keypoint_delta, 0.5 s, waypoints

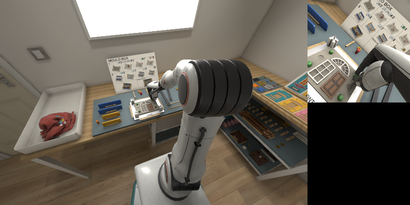R -8 609 603, -3 100 1, -57 -3 82, 0, tips 22 51 177, 23 82 179, 10 63 92, -14 60 81, -31 59 74. Base. Camera 669, 0 74 68, 100 0 0

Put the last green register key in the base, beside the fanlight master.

R500500500504501495496500506t500495500i499505500m500499502r500499501l500499501 B500500500
